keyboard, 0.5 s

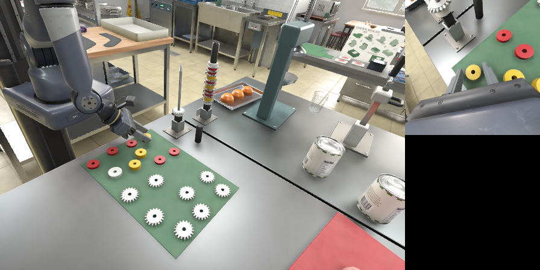R -147 490 612, 65 71 28, 40 0 -92, 45. Base. Camera 512, 7 61 79, 99 -11 0

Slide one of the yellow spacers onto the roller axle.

> d1 f4 x15
